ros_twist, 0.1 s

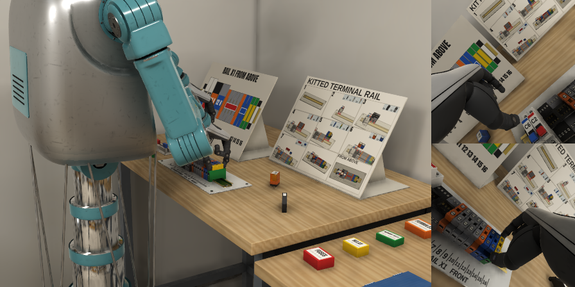R 369 -6 874, 0 -1 -100, 100 -1 0, 19, tips 14 23 124, 16 70 125, 7 45 63. L 415 182 948, -1 -1 -100, -100 6 1, 35, tips 15 -12 124, 15 -81 125, 6 -44 74. Base. Camera -446 -1428 1402, 48 84 -27, 87 -50 0

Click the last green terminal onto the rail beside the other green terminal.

right_twist: {linear: {x: 0.000, y: 0.000, z: 0.000}, angular: {x: 0.00, y: 0.00, z: 0.00}}
right_gripper: {position: 0.004}
right_thumb: {thumb_x: 0.000, thumb_y: 0.000, thumb_z: 0.000}
right_index: {index_x: 0.000, index_y: 0.000, index_z: 0.000}
right_middle: {middle_x: 0.000, middle_y: 0.000, middle_z: 0.000}
left_twist: {linear: {x: -0.045, y: -0.039, z: 0.003}, angular: {x: -0.16, y: 0.10, z: -0.24}}
left_gripper: {position: 0.035}
left_thumb: {thumb_x: 0.000, thumb_y: 0.000, thumb_z: 0.000}
left_index: {index_x: 0.000, index_y: 0.000, index_z: 0.000}
left_middle: {middle_x: 0.000, middle_y: 0.000, middle_z: 0.000}
cmd_vel: {linear: {x: 0.000, y: 0.000}, angular: {z: 0.00}}
